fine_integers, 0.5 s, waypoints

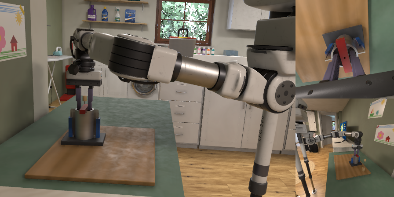R 708 -318 138, 0 0 -100, 99 -14 0, 25. Base. Camera 671 621 372, -19 -96 -21, -98 18 5
70765,-31751,13792,-23713,-20558,-39,2478,0,0,0

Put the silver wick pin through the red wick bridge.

71212,-34881,17792,-23783,-20595,-101,2478,39,-44,0
